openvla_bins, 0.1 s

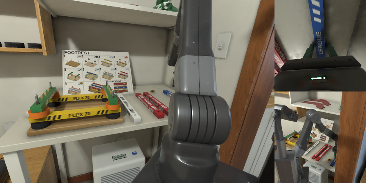R 259 46 792, -4 95 30, 93 -7 36, 46. Base. Camera 286, 4 -95 -30

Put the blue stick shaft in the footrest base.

128 128 128 128 128 128 15 128 128 128
